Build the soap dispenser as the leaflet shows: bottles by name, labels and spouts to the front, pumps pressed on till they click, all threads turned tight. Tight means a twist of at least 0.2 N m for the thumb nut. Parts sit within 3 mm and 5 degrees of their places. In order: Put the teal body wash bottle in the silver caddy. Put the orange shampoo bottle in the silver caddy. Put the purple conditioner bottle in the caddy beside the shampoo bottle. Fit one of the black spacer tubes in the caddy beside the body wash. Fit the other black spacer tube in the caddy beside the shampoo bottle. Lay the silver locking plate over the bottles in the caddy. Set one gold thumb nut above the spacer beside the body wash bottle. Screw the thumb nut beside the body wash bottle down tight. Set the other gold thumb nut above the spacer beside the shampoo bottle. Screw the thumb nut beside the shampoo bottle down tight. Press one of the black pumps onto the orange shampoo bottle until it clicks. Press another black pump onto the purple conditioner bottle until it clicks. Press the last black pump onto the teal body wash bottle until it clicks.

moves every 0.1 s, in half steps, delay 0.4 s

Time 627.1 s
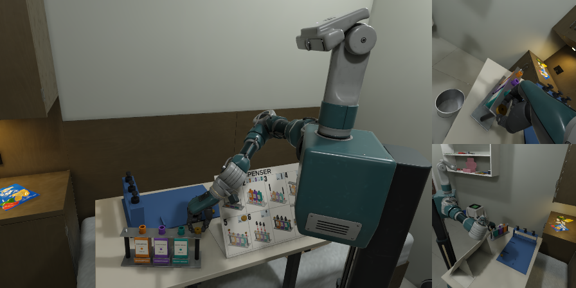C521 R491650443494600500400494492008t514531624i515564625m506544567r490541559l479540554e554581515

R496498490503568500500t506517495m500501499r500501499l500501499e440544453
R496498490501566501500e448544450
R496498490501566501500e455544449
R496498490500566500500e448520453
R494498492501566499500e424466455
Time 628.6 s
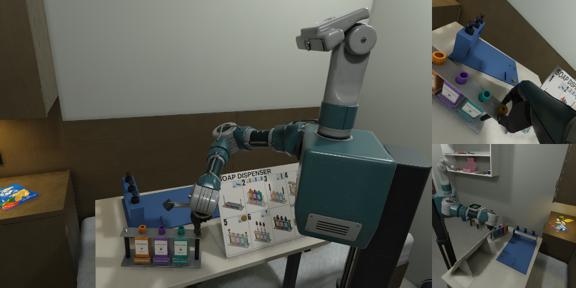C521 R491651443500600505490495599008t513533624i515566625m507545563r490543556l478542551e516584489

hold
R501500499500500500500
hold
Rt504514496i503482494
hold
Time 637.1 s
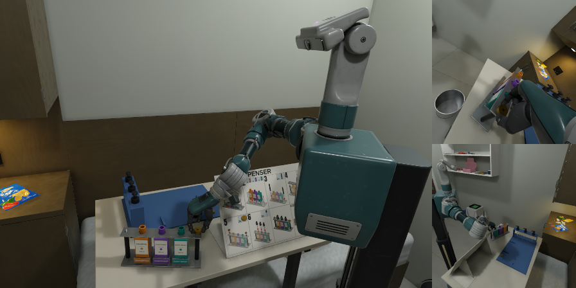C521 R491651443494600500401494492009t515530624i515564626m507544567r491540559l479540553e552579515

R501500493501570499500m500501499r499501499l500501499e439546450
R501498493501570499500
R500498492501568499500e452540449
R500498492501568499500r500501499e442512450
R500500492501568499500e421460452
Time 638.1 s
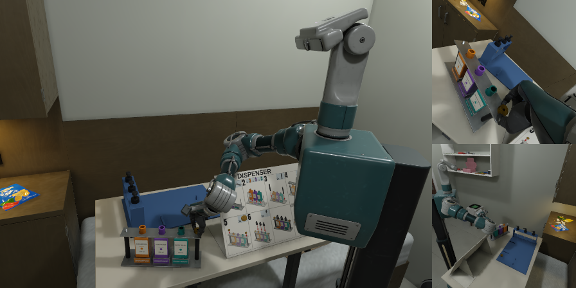C521 R491651443498600505458494591009t514532623i515565626m507545563r490543556l478542550e521589493

R500498492499518499500
hold
hold
R501498496500500500500
hold
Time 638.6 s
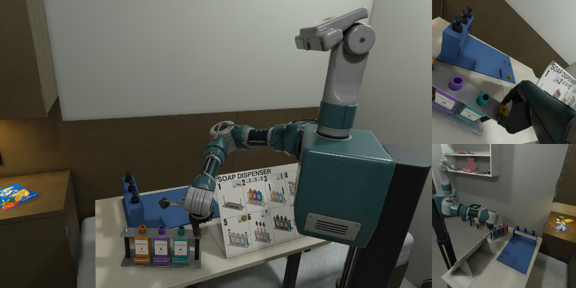C521 R490651443500600506506494600008t515532623i515565626m507545563r490543556l478542550e514583487

hold
hold
R501500499500500500500
hold
hold
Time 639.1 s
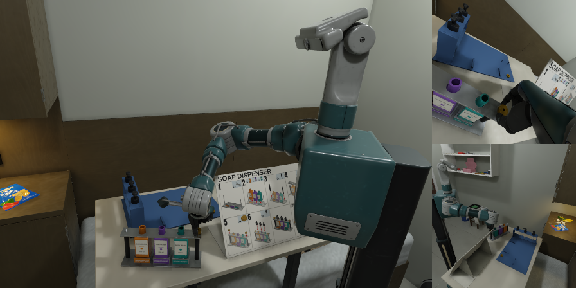C521 R490651443500600506507494600008t516532623i515565626m507545563r490543556l478542550e514583487

R501498496
Rt501513496
R500498494t500506499i501491498
R501498490t500499500i500501500e494490497
R500498489499500499500e493486496
Rt500498500i500501500
Rt500497500i500499499
Rt500496500i500500499
Rt500491501i501505499m500499504r500498503l500499501
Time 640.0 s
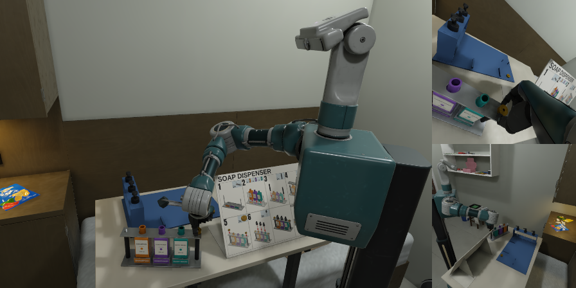C521 R490651443500600506507494600011t516531624i515568626m507545563r490543556l478542550e513581486

Ri501505499m500498507r500498506l501498505
Rm499498507r500499505l500498504
Rt500497500i500501500m499500506r500500503l501499506
R501496499501484501500i500499500m500500504r500500502e494472503
R503494497501458501500m500500503r500500502l501500504e487440502
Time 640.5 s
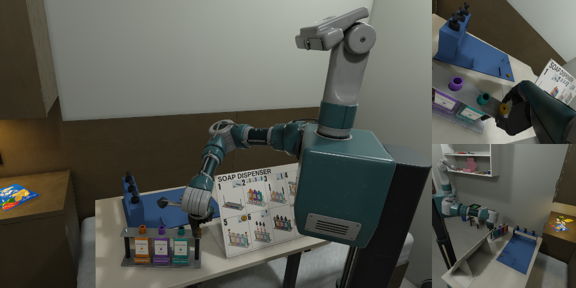C521 R490651442501600505507495600020t515524624i515573625m507545565r490541557l478541551e513581486

R506492497500436500500m500500502r500500502l500500502e495434509
R507490498499424499500r500500502
R506492500500414500500r500500502
R506494500500408500500r500500502
R506498500500404500500
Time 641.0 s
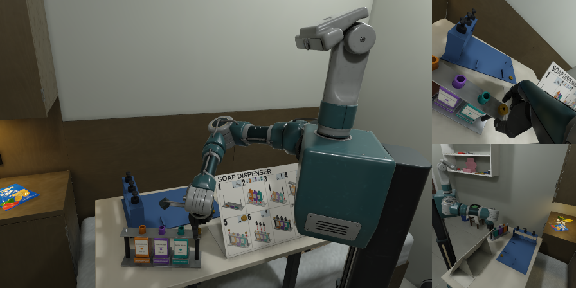C521 R490650442499600506488494599024t515520624i515574625m506543573r490541563l479539558e511572486

R506500500500404500500
R507504501500406500500
R506506500497410500500
R504508501497418500500
R501508501499428501500
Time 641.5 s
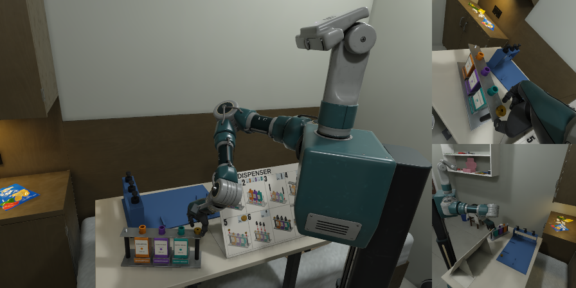C521 R491649442496600505421494561024t515520624i515574625m506543574r490541566l478539559e520562497

R500506503499450501500
hold
R499500499500496500500
hold
hold
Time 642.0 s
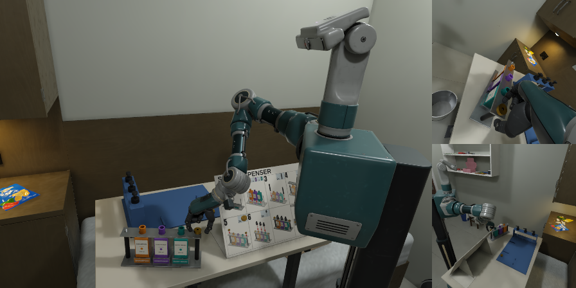C521 R492651443494600501400494494024t515520624i515574625m506543574r490541566l478539559e536554509

hold
Ri500501500
R501496499t500505500i500496500
R500496497e512506508
hold
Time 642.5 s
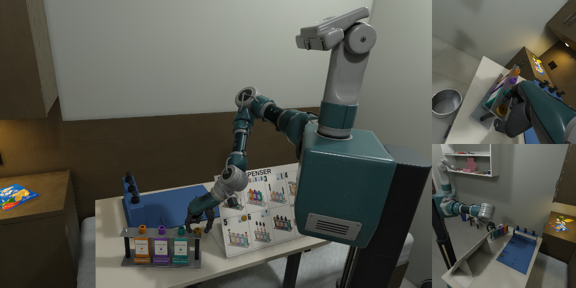C521 R492651443494600501401494489024t515520624i515574625m506543574r490541566l478539559e537554509

Rt499504500i499496500
Rt499504500
Rt500504500i500496500
Rt500504500i500496500
Rt500504500i500496500
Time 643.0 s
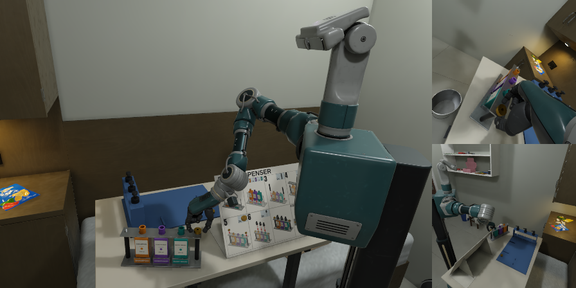C521 R492650443494600501401494489018t515524624i516571625m506543574r490541566l478539559e538555510

Rt500499500i500496500
Rt501504499i501496499
Rt501510497i501490497m500500497r500500498l500500498
R501498496500506500500t501513497i501489497r500500497l501500497
R501498496500516500500t501509498i501493498m500500497e503524503
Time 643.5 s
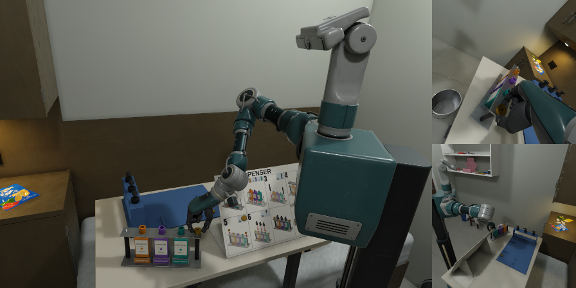C521 R492650443494600501401494489012t515528625i515566626m506543574r490541566l478539559e538555510

R503498494500528500500i501493498m500500497r500500497l501501498e502540504
R501498496499536501500i501492498m500500497r500500497l501500498e499550501
R500498494499548501500t502510497i501490497m500500497l500500498e493566496
R500498494500556500500t502511497i501489497m500500497r500500497l500500498e481572485
R498498493503562500500t503512496i502488496m500500497l500500498
R498498493501562501500t503514496i502486496m500500497r500501497l500501498
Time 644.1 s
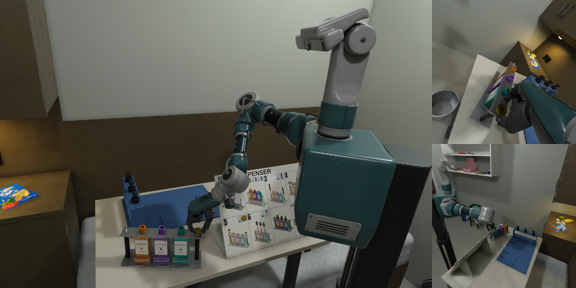C521 R492650443494600501400494506010t514530624i515566625m506544569r490541561l479540555e537562510

R498498493501562501500t503515495i503485495m500500497l500501498e450532460
R498498493500562500500m500501498e449524454
R497498492500562500500m500501498r500501499l500501499
R497496492500562500500l500501499
R498496493501562501500e471532464
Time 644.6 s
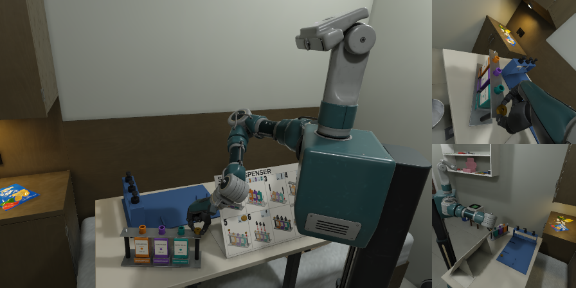C521 R491650443495600503417494555009t514530624i515565625m506544565r490541558l479541552e529576503

R498498493501562499500i501484495r499501499e468516464
R498498496500562500500e464492463
R498498496500562500500e461472466
R500496494500562500500e461460466
R500496494501560499500e470470471
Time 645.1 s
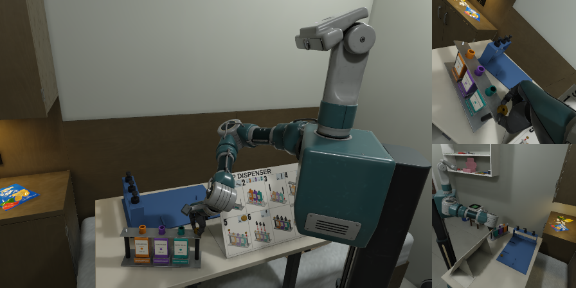C521 R491650442498600505458494590008t514533623i516566625m506545563r490542556l478542551e519583493

R500496494501540499500t503511497
R500498494500516500500
hold
hold
R501500496
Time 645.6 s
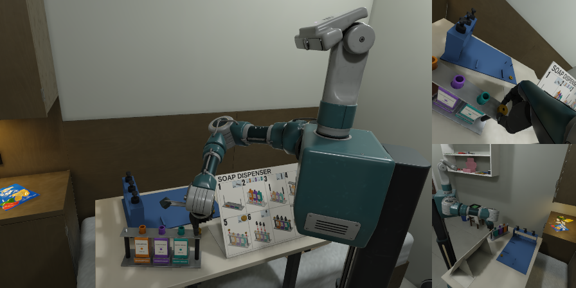C521 R490650443500600506505494600007t515533623i515567625m506545563r490543556l478542551e512578486

hold
Rt500511497
hold
Rt500509497i502485496
R501498496t500504499i501494499
Rt501500500i500501500
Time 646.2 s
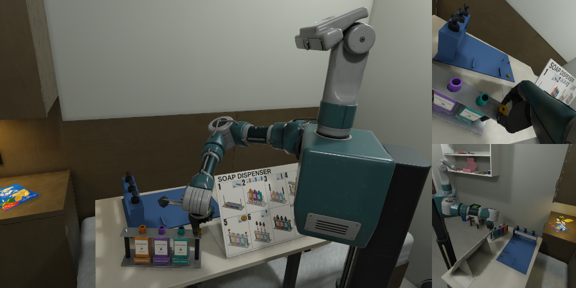C521 R490650443500600505507495600008t516533623i515568626m506545563r490543556l478542551e512578486

Rt500499500
Rt500498500i500501500
Rt500497500i500501500
Rt500494500i500503500m500500501
Rt499491500i500506499m500499505r500498503l500499501
Rt499491501m500499506r500498507l501498505
Ri500502500m500500506r500500505l500498504
Rm500500506r500500503l501499506
R501496496500480500500t500498500i500498500m500500505r500500502e493468499
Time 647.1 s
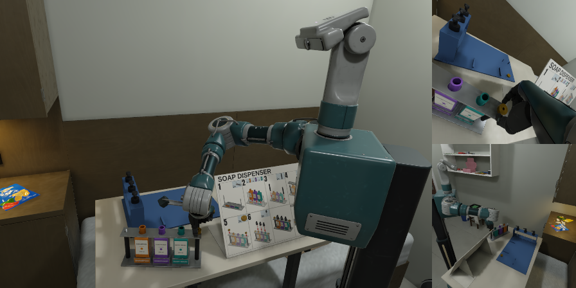C521 R490650442500600505506495600015t516528624i515572626m506545563r490543556l478542551e512578486

R503492494500454500500i500499500l501499504e492448500
R504488496501432501500m500500502r500500502l500500502e500448508
R506490497500420500500r500500502l500500501e516460527
R506492500500412500500e528462538
R506496500500408500500
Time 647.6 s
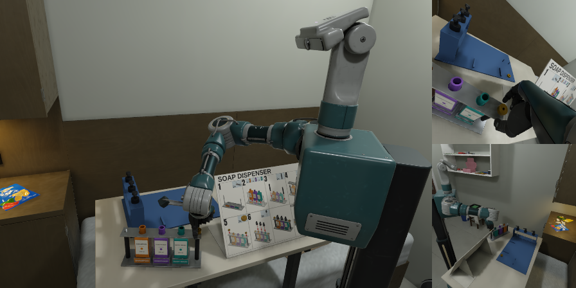C521 R490650442500600505497495600024t515520624i515574625m506544573r490541563l479540558e511573486

R506498500500406500500r500499501e559480565
R506500500500404500500
R506504500500406500500
R503506500499410501500
R503508500499420501500
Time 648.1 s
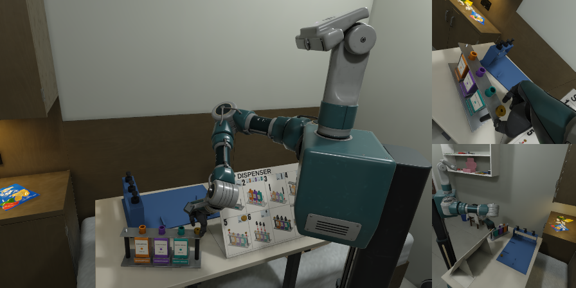C521 R491648442496600504431494572025t515519624i515574625m506543574r490541565l478539560e518564496

R501506501499432501500
R501504501500456500500
Re590576545
Re576584539
Re594616546
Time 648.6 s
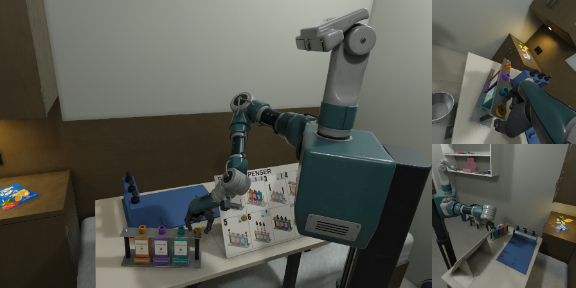C521 R492650443494600501400494502025t515519624i515574625m506543574r490540566l478539559e537557509

R506502508500502500500
hold
hold
hold
hold
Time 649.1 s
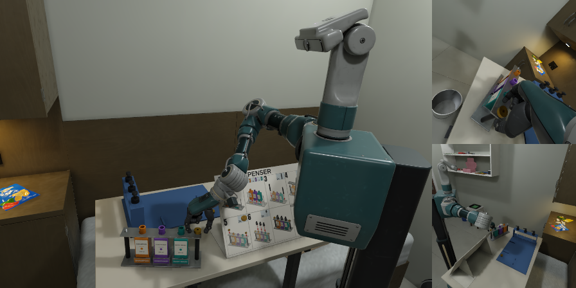C521 R492650443494600501401494489025t515519624i515574625m506543574r490540566l478539559e550570516

R500500497t500504500i500496500
R498502496t500505500i500495500
Ri500495500
Rt500504500i500495500
Rt500504500i500495500
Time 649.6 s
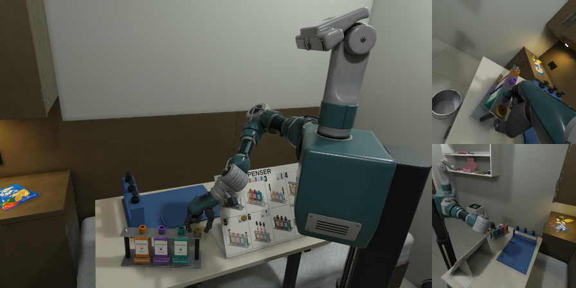C521 R492650443493600501401494489024t515520624i515574625m506543574r490540566l478539559e550571516

Ri500495500
Rt499504500i500495500
Rt499504500i500495500
Rt500502499i500497499
R500500497500498500500t501508497i501491497m500500498r500501498l500500499
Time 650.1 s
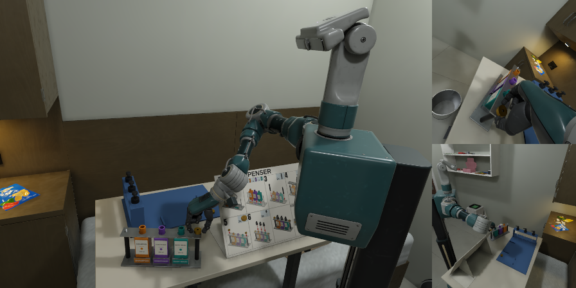C521 R491651443493600500401494489014t515526624i515567625m506543574r490540566l478539559e549571515

Rt502515496i503486495m500500497r500500497l501500497
Rt502517495i503484495m500500497
R503498497500502500500m500500497r500500497l501501497
R501498496500508500500m500500497r500500497
R501498496500516500500m500500497l500500498
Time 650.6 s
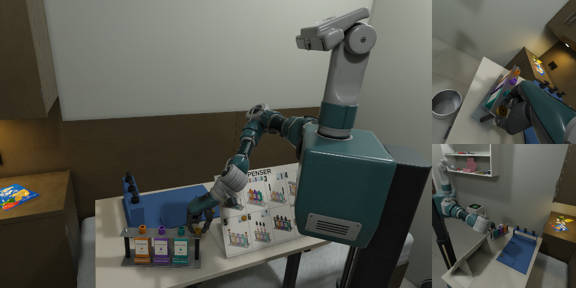C521 R491651443494600500401494488010t515528624i515563625m507544573r490540564l478539558e549571515

R501498496500526500500m500500497r500500497l500500498
R500498494500536500500e469516484
R500498494500548500500t502511498i501490497m500500497r500501497l500501498
R500498494500558500500t502506499i500494498m500500497l500501498
R500498494500562500500t502508499i500493498m500500497r500501498l500501498e445538462
